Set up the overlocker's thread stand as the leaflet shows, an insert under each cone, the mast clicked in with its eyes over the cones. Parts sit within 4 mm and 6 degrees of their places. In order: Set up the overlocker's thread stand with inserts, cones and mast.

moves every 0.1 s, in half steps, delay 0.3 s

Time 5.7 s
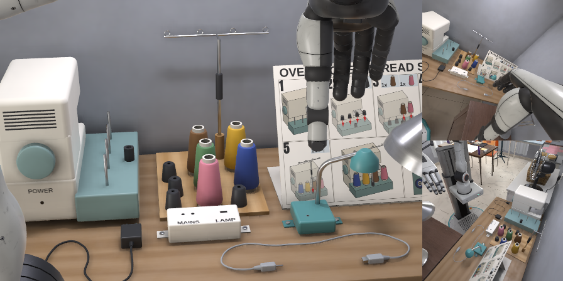C525 R535588455499600501522500597136t521485675i530648677m506649678r482650673l460647646e433543406

hold
B505502500
B517506500
B532510500
B539512500
B537512500
B526509500
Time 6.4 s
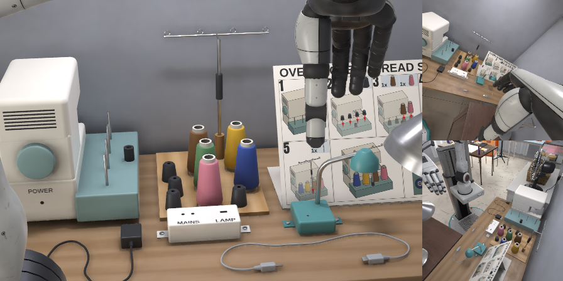C525 R534587459499600501522499597136t521484675i530648677m506649678r482650673l460647646e432543409

B512504500
hold
hold
hold
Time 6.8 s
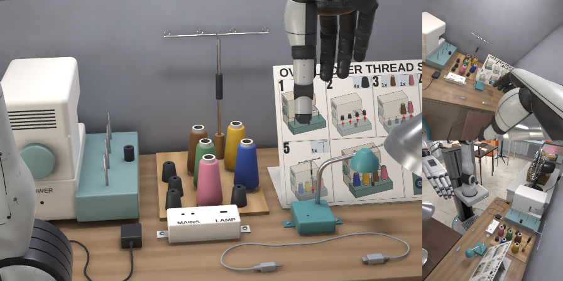C525 R533588476499600500522500597136t521484675i530649677m506649678r482650673l460647646e431543425

R499500502
hold
hold
hold
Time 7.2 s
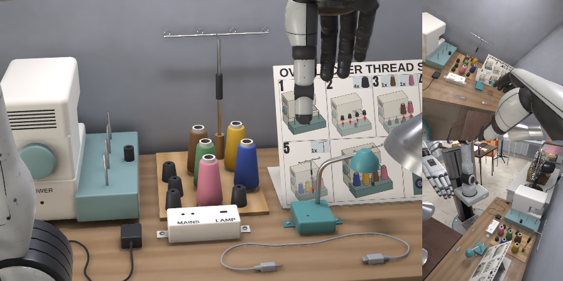C525 R533588474499600501522500597136t521484675i530648677m506649678r482650673l460647646e431543425

hold
Ri501500500m501500500r500485502l500497502
Ri503500500m502500500r501441491l502469509
Rm503500500r502416458l509424494
Ri503501500r503428424l511413455
Rr501467433l506445432
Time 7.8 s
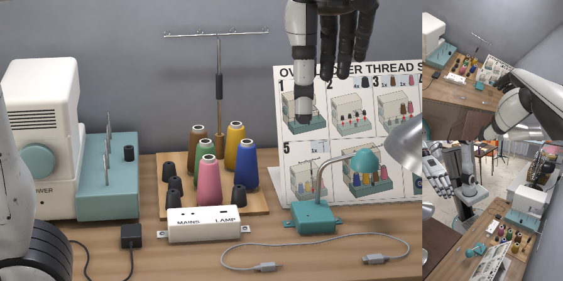C525 R533588475499600501522500597136t521485675i530648677m506649678r482641674l460645647e431543425

Rr501493469l502484451
Rr501500496l501501481
Ri500499500r501500496l501501494
R493510512500496500500t500506502i500494501m500494500l501501495
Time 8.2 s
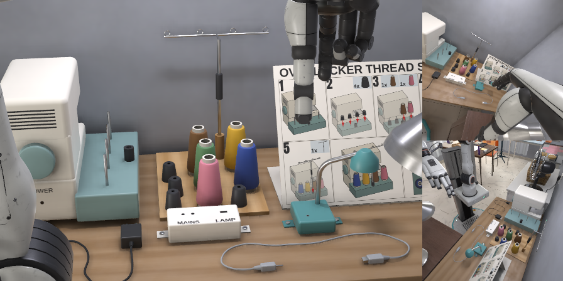C525 R533588475500600501522500597136t521484675i534649677m509649678r485557599l470553597e431543425

R482526530500488500500t500511502i500489501m500488500l500501496
R469544549502480499500t500511501i500493499m500488500
R460554562502474501500t500511500i500496498m500488500
R456562569502470501500t500509499i500494498m500488500
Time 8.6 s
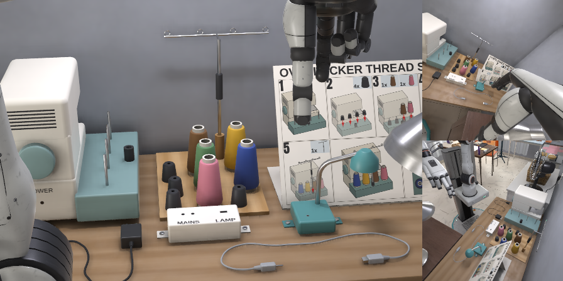C525 R532589476499600500520500598135t521487676i533640680m509646678r486556594l470555586e431543425

R455564574504470501500t500511500i500489500m500488500
R455562572504470501500t500512500i500488500m500488500
R453564572504470501500t500512500i500487500m500488500
R453566574504470501500t500511500i500488500m500488500
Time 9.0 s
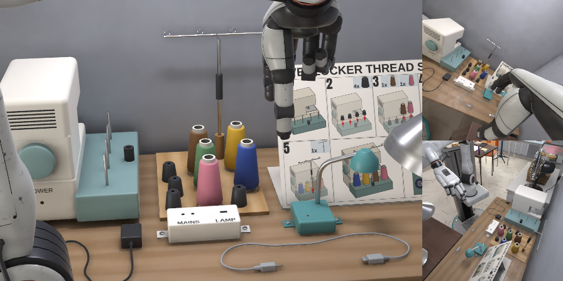C525 R522603492499600501497499600104t522503677i533629678m509627678r486556594l470556585e432543424

R455564574504470501500t500510500i500488500m500488500
R455564574505470503500t500510500i500488500m500488500
R456564571507470502500t500510500i500488500m500488500
R455564572507470502500t500509500i500488500m500488500
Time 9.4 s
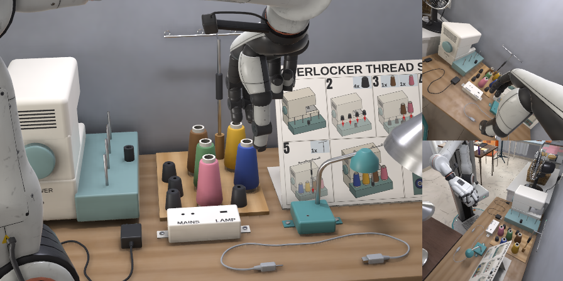C525 R513616506498600501477498597077t522516677i533615678m509614678r486556594l470556585e436542424

R455564572504470501500t500510500i500488500m500489500
R455564574504470501500t500510500i500495500m500495500
R454564576507470502500t500510500i500496500m500497500
R453564574507470502500t500508498i500495499m500495498r500501499l500500498
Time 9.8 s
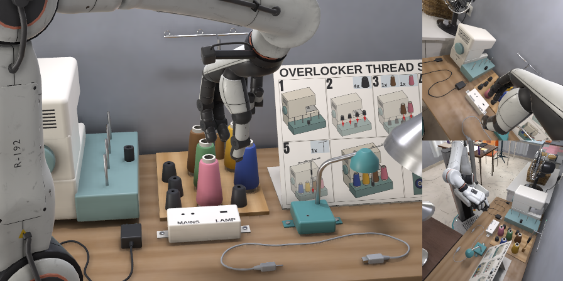C525 R504630522496600502456496590050t522528677i533600678m509599678r486556594l470556585e445542430

R456562571506472500500t500501500i500498500m500499500r500501500l501500500
R456562571504472501500t500502500i500499500m500499500
R456564571505472503500t501511498i499496499m500496499r500500498l501500498
R455564572507470502500t500501500i500501500m500501500r500500501l500500501
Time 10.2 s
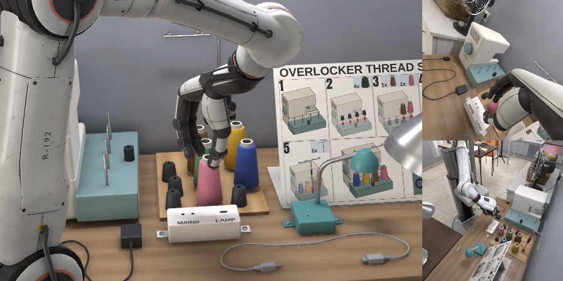C525 R493644538495600503437495577032t522539676i533593678m509592677r486557593l469556584e455545441

R455564572506470500500r500500501l500500501
R461556564504474501500
R469542551504480501500
R481526533505488503500
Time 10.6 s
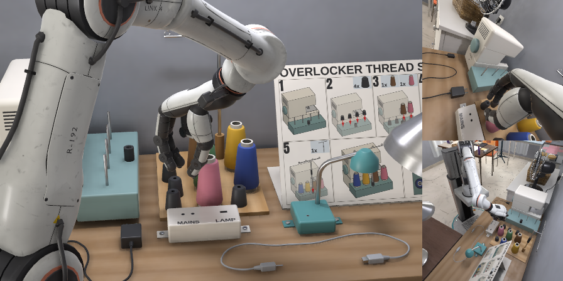C525 R484658554494600503421493561027t522544675i533592677m509592677r486557593l470556584e463550457

R489514518504494501500
R495506510504496501500
R497502503
R500502500
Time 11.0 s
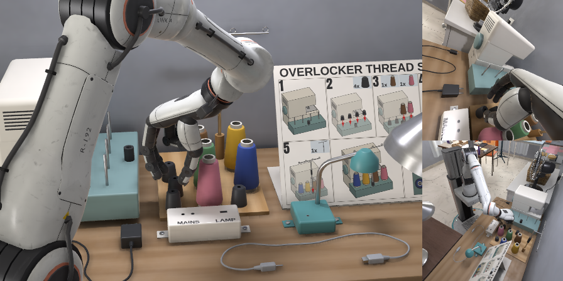C525 R478667563492600503414492550033t521539676i533594678m509594678r486557594l470556585e467558470

hold
R499498498500500500500
hold
hold
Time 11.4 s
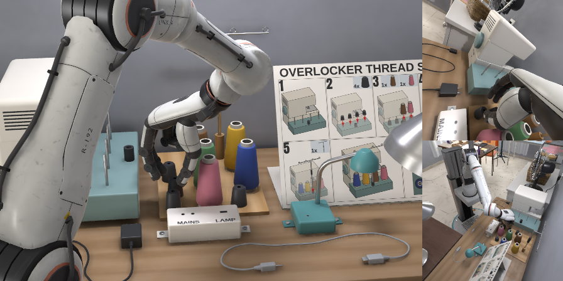C525 R477668565492600504413491548033t521539676i533594678m509594678r486557594l470556585e467559471

hold
hold
R501498498
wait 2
R499500496
R504518493
R512538490
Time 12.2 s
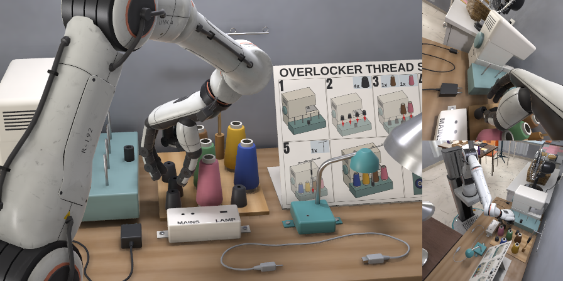C525 R477668565492600504413491548033t521539676i533594678m509594678r486557594l470556585e467559471

R510548493
R503544495
R497524497
R499506498
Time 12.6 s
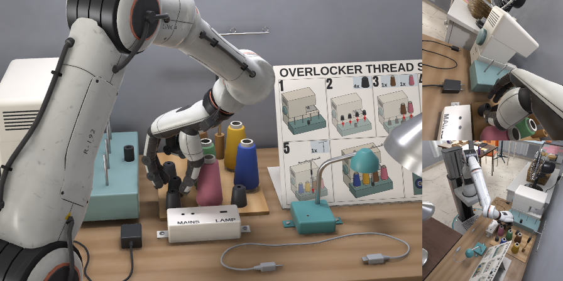C525 R479674563492600504413491548033t521539676i533594678m509594678r486557594l470556585e469560472

hold
R499498498
Rt500502500i500498500m500498500
Rt500504500i500496500m500496500
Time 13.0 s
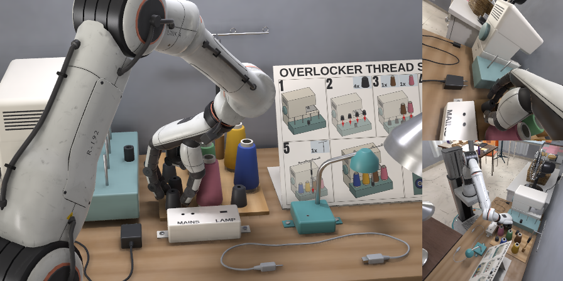C525 R479678563492600504413491549033t521539676i533594678m509594678r486557594l470556585e470562474

Ri500496500
Rt500504500i500496500m500496500
Rt500503500i500496500m500496500
Rt500503500i500496500m500496500
Rt500503500i500499500m500496500
Rt500499500i500501500m500496500
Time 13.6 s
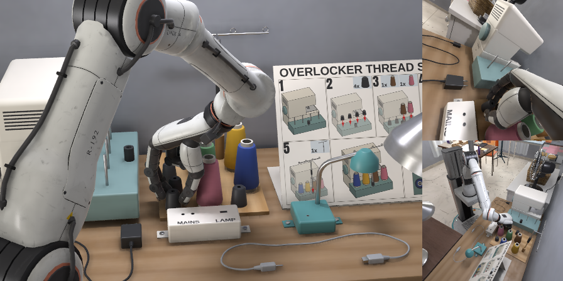C525 R479678563492600504413491548025t522543676i533590678m509590678r486557594l470556585e470562474

Rt500502499i500498499m500499499r500500499l500500499
Rt500508498i499495499m500498499r500500497l500500497
R499494498t500509498r500500496l501500496
R496472499500504500500t500507498r500500496l501501496
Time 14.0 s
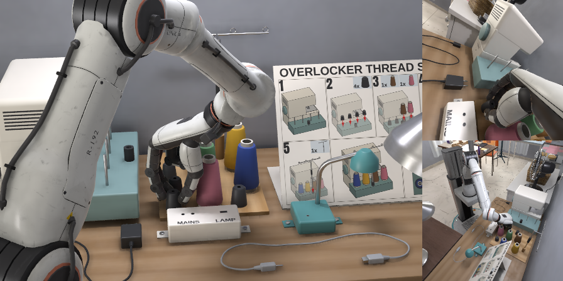C525 R479678563492600504413491549021t522544677i534588678m509586678r486557594l470556585e470562474

R490446503500510500500t501507498m500497498r500500496l501501496
R472424510500518500500t501509498i499494498m500496498r500500496l501501496
R454416520500526500500t501510497r500501496
R441418526500528500500t501512497i499493498m500496499r500501496l500501497
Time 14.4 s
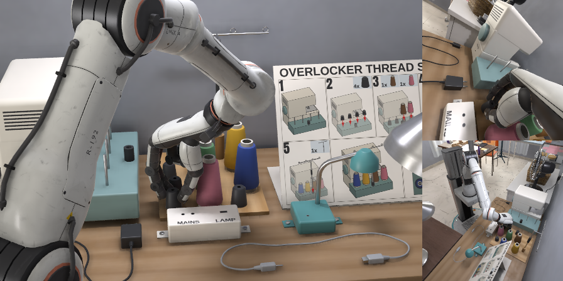C525 R478675563492600504414491550019t521546676i533587678m509586678r486557590l470556581e468559471

R431424529500528500500t501514496i499493498m500495498r500501496l500501497
R426428530502528499500r500501496l500501497
R424430531502528499500i499492498m500494498r499501496l500501497
R427434530502526499500r499501497
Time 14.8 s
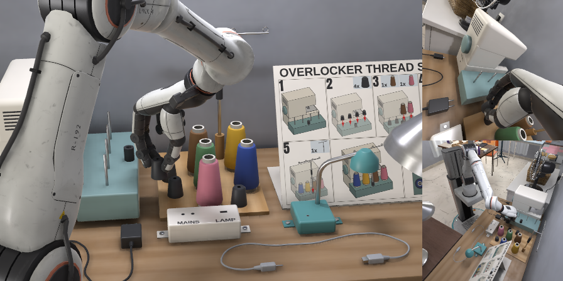C525 R469659567493600505423491564019t521546676i533587678m509585677r486558585l470557577e460553464

R431440529502524499500
R448454522502518501500r500502499l500501499
R466468512504512501500
R479480508502508501500
